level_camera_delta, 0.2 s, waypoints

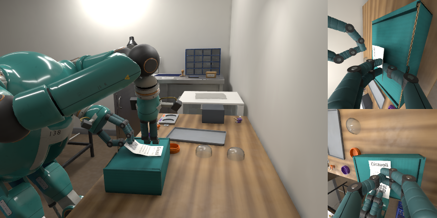R -36 238 614, 4 93 37, -11 37 -92, 0, tips 0 -1 141, 12 4 145, -12 4 145. L -113 261 653, 80 59 -11, -59 81 7, 0, tips 0 7 145, 12 -7 146, -12 -5 146. Base. Camera 363, 0 24 97, 100 2 0

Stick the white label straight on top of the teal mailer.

R500501500t500517489i500485492m500485492 L500500500t500495498i500505498m500507497 B500500500
